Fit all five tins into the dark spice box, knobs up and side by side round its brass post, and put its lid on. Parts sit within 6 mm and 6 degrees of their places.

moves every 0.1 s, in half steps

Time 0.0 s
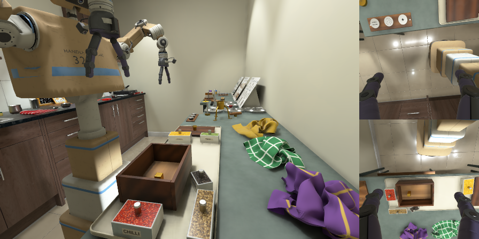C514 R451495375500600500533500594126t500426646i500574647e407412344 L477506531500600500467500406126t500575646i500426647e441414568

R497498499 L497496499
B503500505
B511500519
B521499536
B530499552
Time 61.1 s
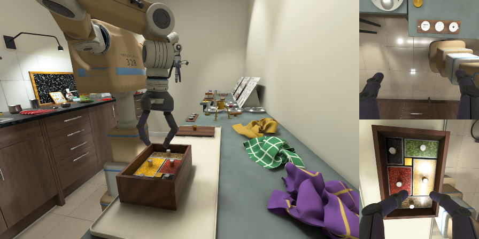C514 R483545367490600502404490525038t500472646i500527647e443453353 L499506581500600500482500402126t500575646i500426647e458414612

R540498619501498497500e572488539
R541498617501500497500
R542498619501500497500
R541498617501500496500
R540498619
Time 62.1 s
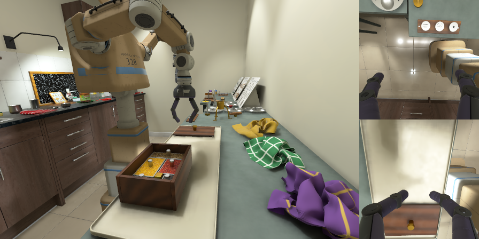C514 R504545428495600501403495524038t500472646i500527647e479451390 L499506582500600500482500402126t500575646i500426647e458414613

R539498616501498496500
R541496615501498496500
R538500607499500496500
R531506593499500496500
R526512576500500494500
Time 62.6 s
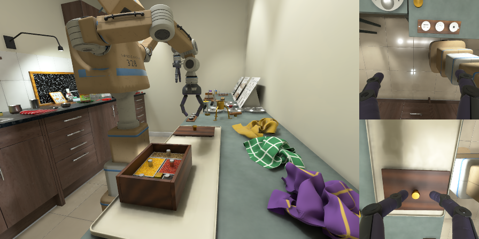C514 R514546457497600499403497523038t500472646i500527647e486454419 L499506582500600500482500402126t500575646i500426647e457415612

R518518549
R510522528
R502514512
hold
R497498499
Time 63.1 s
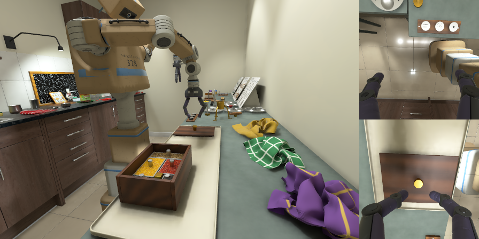C514 R517550465499600500403499523038t500472646i500527647e485458428 L499506582500600500482500402126t500575646i500426647e457415612

hold
R497500497
R497510497
R499524496
R499538496499498498500
R498546494
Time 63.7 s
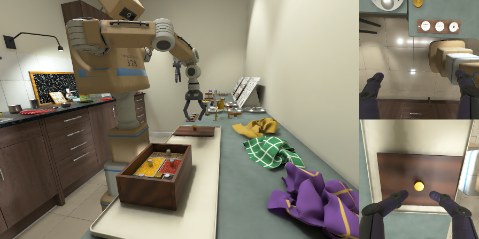C514 R518555465499600500403499523038t500472646i500527647e485461429 L499506582500600500482500402126t500575646i500426647e457415612

R497548497
R497544497501500497500
R497534499
R497524497
R497512499
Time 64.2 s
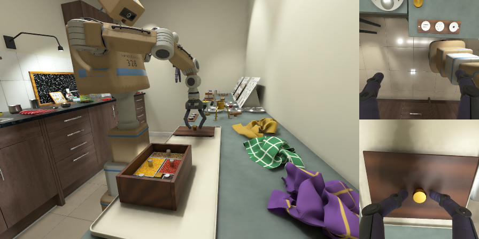C514 R518566465500600500403500523038t500472646i500527647e484468431 L499506582500600500482500402126t500575646i500426647e457415612

hold
hold
hold
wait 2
R494498496
R494498494
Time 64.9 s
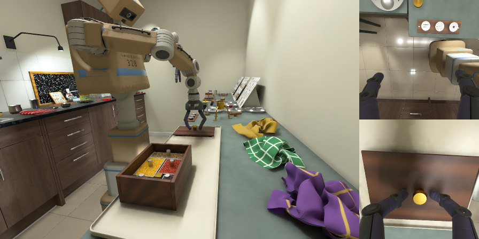C514 R518567465501600500403501523038t500472646i500527647e484469431 L499506582500600500482500402126t500575646i500426647e457415612

hold
hold
R498496501
R499494503t500504500i500494499
hold
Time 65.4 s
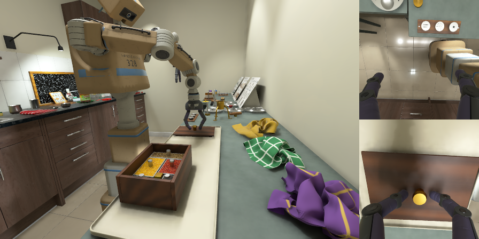C514 R518566465501600500403500523036t500473646i500526647e484469431 L499506582500600500482500402126t500575646i500426647e457415612

Rt500504501i500494500
Rt500504500i500495500
Rt500505500i500496500
Rt500505500i500495500
Rt500505500i500495500
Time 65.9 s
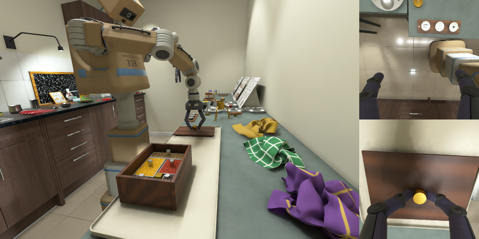C514 R518566465501600500403500523021t500480646i500518647e484469431 L499506582500600500482500402126t500575646i500426647e457415612

Rt500505500i500495500
Rt500505500i500501500
Rt500505498i500491497
Rt500515493i500475488
Rt500523487i500462478
R496492499t500525486i500462476
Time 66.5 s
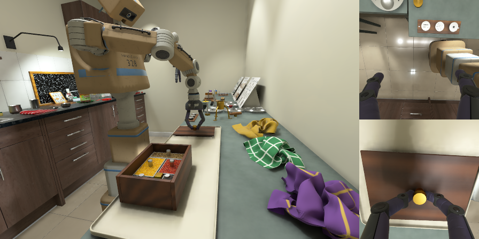C514 R518566465500600500403500523013t500485645i500515646e484469431 L499506582500600500482500402126t500575646i500426647e457415612

R497478499t500525486i500462477
R497462497t500524487
R496442495500506500500t500523488
R494424487500514500500
R487408468500528500500e505438452 Le504500501
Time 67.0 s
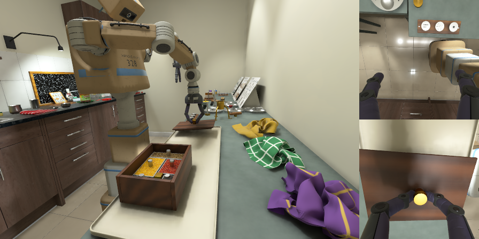C514 R517556464501600500404501527011t500487644i500515646e485461427 L499506582500600500482500402126t500575646i500426647e457415612

R479410444501538502500e500430432
R469434413501544502500e493444405
R459462391501544502500e484472385
R455486378501546502500e474490380
R454492376501546502500e465494383
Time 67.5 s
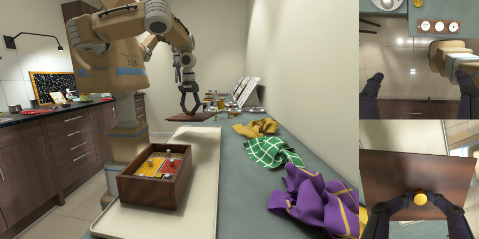C514 R511542442501600500420501560011t500487644i500515646e483450401 L499506581500600500482500402126t500575646i500426647e458414613

R453498374501546504500e455486393
R455496378501546502500e447482398
R455498380501546502500e440494404
R455496380501546502500e433502408
R455496378503544501500e425506415
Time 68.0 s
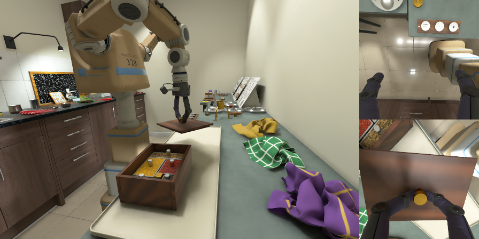C514 R500542411500600501451499587011t500487644i500515646e469448373 L499506582500600500482500402126t500575646i500426647e458414613

R455496378503544501500e416504419
R455498380501544502500e418508433
R455496380500546500500e415506442
R455496380500546500500e416506450
R458498388500546500500e427508464
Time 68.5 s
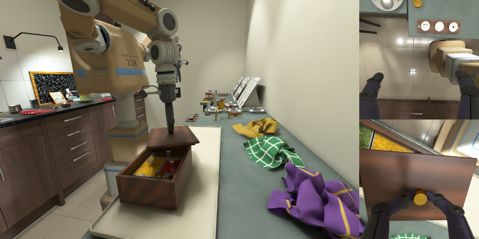C514 R490542379501600503489497599011t500487644i500515646e446450355 L499506581500600500482500402126t500575646i500426647e458415613

R465500402500544500500
R470504417500542500500
R476510443498534501500
R483516463498524501500
R492510484498512501500
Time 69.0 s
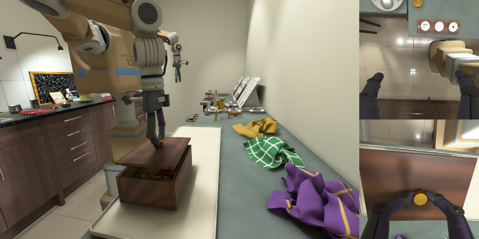C514 R483545360501600503522496598011t500487644i500515646e434453350 L499506581500600500482500402126t500575646i500426647e458415613

hold
Rt500522489i500461476
hold
hold
hold
R499494504
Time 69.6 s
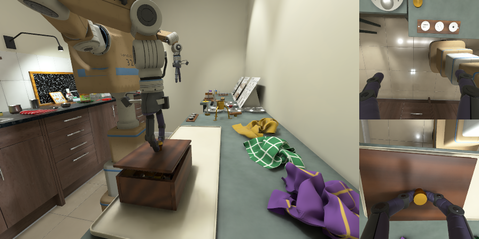C514 R483546359501600503523497597011t500487644i500515646e434453350 L499506581500600500482500402126t500575646i500426647e458415613

R500494506
hold
R499496503
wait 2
R498496501502498499500
R497496499508498497500
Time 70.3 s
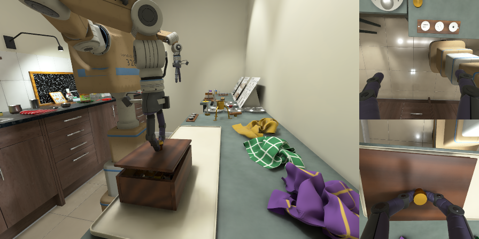C514 R483546360501600503523497597011t500487644i500515646e434453350 L499506581500600500482500402126t500575646i500426647e458415613

R495496497510498499500
R496500499508498497500
R496504501
R499506503500500500500
R499504503
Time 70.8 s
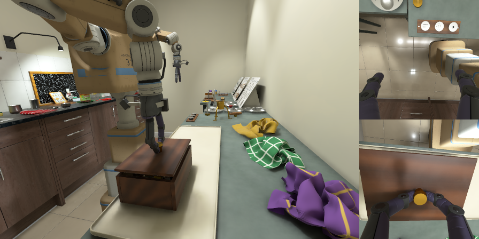C514 R483547360503600508522491597011t500487644i500514646e433454349 L499506581500600500482500402126t500575646i500426647e458415613

R498504501
R498506501
R498508501
R499506503
R498504501
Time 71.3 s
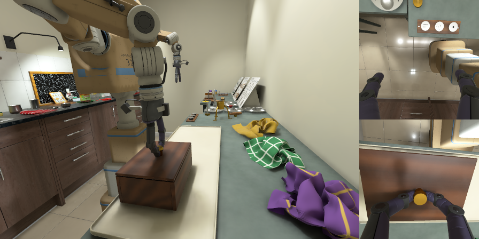C514 R483550360502600508522492597011t500487644i500514646e434455350 L499506581500600500482500402126t500575646i500426647e458415613

R498502501
hold
hold
R498496501
hold
hold
